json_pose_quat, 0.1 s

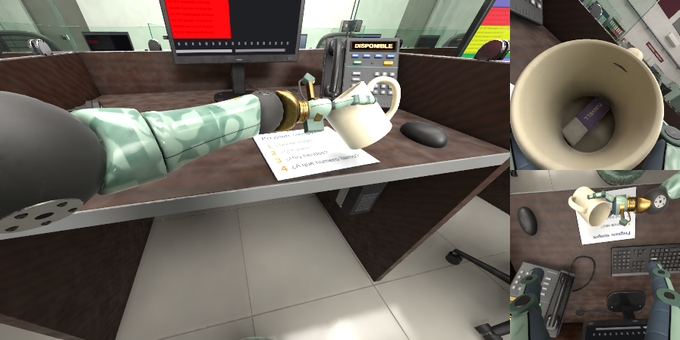R 439 -252 364, 0 0 -100, 0 100 0, 83, tips 0 -50 96, 0 49 97. L 396 -256 100, 4 -100 -5, -76 -6 64, 70, tips 0 36 97, 0 -45 95. Camera 122 -18 204, 78 -15 -61, -19 -98 0
{"right": {"position": [0.439, -0.252, 0.364], "rotation": [0.001, 0.000, -1.000, 0.000], "gripper": 0.083, "thumb": [0.000, -0.050, 0.096], "index": [0.000, 0.049, 0.097]}, "left": {"position": [0.396, -0.256, 0.100], "rotation": [0.620, 0.661, -0.294, 0.302], "gripper": 0.070, "thumb": [0.000, 0.036, 0.097], "index": [0.000, -0.045, 0.095]}}

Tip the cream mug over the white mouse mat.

{"left": {"position": [0.396, -0.256, 0.101], "rotation": [0.621, 0.661, -0.294, 0.302], "gripper": 0.056, "thumb": [0.000, -0.005, 0.085], "index": [0.000, 0.021, 0.064]}}
